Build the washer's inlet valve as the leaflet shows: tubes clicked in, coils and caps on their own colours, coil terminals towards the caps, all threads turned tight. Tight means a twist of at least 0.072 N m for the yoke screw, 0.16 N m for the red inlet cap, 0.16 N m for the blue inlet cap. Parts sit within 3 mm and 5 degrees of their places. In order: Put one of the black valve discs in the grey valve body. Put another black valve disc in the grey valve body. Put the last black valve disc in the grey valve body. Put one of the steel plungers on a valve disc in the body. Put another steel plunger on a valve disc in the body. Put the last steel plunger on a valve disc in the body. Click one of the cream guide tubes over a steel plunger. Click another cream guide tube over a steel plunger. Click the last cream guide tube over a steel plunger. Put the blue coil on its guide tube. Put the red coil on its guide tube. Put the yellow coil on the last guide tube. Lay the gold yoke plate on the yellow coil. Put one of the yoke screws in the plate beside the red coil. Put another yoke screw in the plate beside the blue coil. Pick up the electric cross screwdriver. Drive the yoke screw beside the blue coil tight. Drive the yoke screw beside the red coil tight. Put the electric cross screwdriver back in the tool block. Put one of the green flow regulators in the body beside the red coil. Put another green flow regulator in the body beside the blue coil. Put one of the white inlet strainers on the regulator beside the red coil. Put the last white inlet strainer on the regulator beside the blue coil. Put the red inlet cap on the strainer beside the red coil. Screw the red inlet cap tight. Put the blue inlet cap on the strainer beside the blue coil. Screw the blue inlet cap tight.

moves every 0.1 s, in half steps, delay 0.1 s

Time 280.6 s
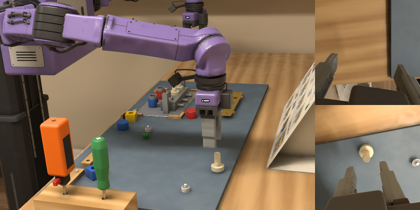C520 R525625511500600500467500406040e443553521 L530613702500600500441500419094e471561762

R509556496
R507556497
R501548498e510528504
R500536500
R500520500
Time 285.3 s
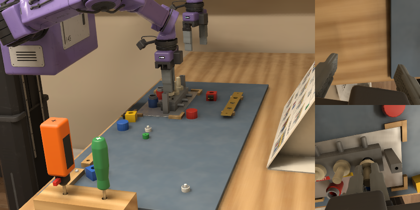C520 R502628620500600500467500405013e465539552 L530613702500600500441500419094e471561762

hold
hold
hold
R498506499
R500514500
R500520500
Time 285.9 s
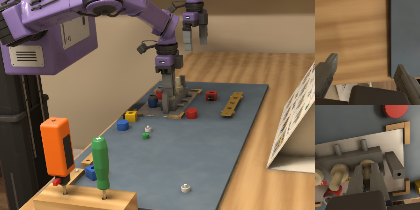C520 R502630620500600500467500406013e466540552 L530613702500600500441500419094e471561762

R500524500
R500518500
R497508501
R497502501
R497498501
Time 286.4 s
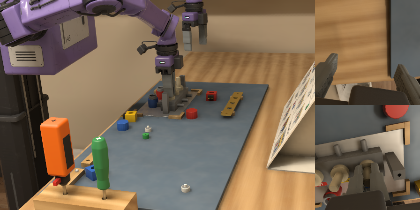C520 R502630620500600500467500406013e466540553 L530613702500600500441500419094e471561762

R497496501
hold
hold
hold
R498500499
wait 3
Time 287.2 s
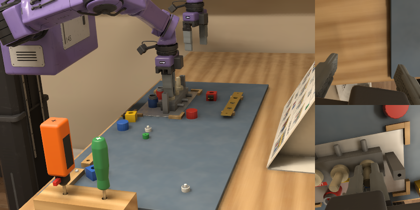C520 R502630620500600500467500406013e466539553 L530613702500600500441500419094e471561762

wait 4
R500500500500500500513
hold
hold
hold
R500494500
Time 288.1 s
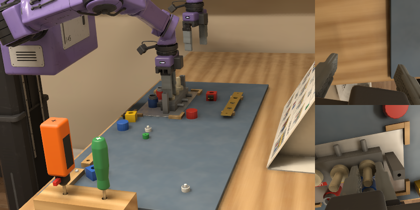C520 R502630620500600500467500406026e466539553 L530613702500600500441500419094e471561762

R498476499
R497452498
R491432485e476464478
R483424463500496500526e463460458
R467434425500484500500e445472423
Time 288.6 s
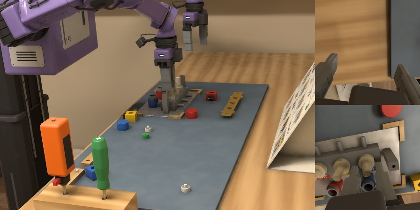C520 R501621618500600500467500405041e462534550 L530613702500600500441500419094e471561762

R452452389500470500500e425486394
R438474359499460502500e404504371
R431490343499456502500e386520366
R428498336499456502500e369534370
R427500335499458502500e350546377
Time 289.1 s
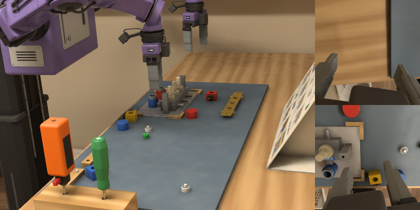C520 R490615592501600501491501400052e443535526 L530613702500600500441500419094e471561762

R425500337499458502500e338558393
R425502337497458501500e326570409
R424502336497458501500e320578433
R425502334497458501500e316590455
R427502335498458503500
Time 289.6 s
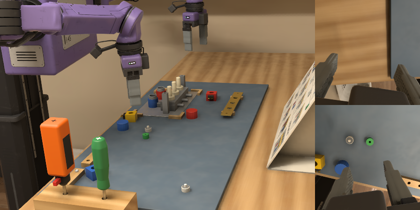C520 R475615560501600501519500402052e408549509 L530613702500600500441500419094e471561762

R425502337498458503500
R427504335498458503500
R427506335497458501500
R427516338497456501500
R430530349497456501500
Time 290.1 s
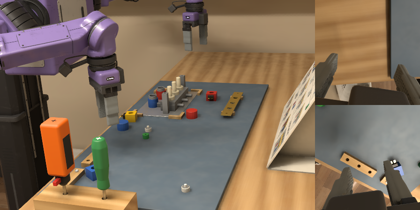C520 R462615531501600501544500410052e382565510 L530613702500600500441500419094e471561762

R442554378498466503500
R458570409498478503500
R476570447
R488558474
R495534490
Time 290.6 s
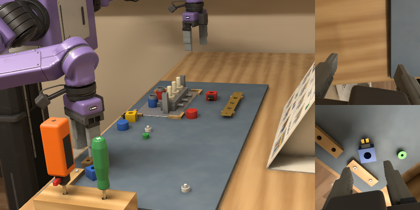C520 R453626511500600501560501420052e369577518 L530613702500600500441500419094e471561762

hold
hold
hold
R502504501500500500490
R506514506
R511526509500502500500
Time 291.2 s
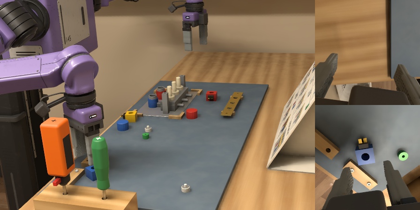C520 R452629510500600500560500420052e369578518 L530613702500600500441500419094e471561762

R514538511
R512546510
R509546508
R504538505
hold
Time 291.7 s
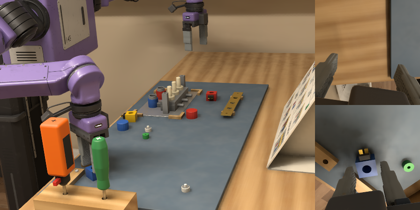C520 R455636512499600500559501420042e371577516 L530613702500600500441500419094e471561762

R500510500498500499460
R500504500498500499460
R500502500498500499490
R500502500500500500490
R500500500500500500490
